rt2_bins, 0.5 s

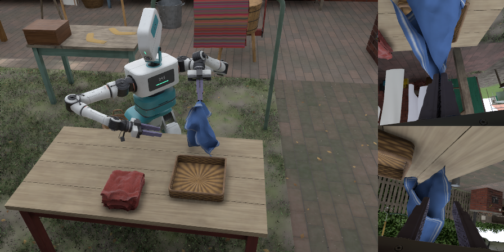R 413 -229 955, 40 82 -41, -90 44 0, 45. L 558 -34 1167, 63 -52 -58, 64 77 0, 2. Base. Camera 1679 -1011 2106, -62 50 -60, 64 77 -3

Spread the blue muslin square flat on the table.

0 128 128 128 128 128 128 165 128 128 128 128 128 128 244 128 128 128
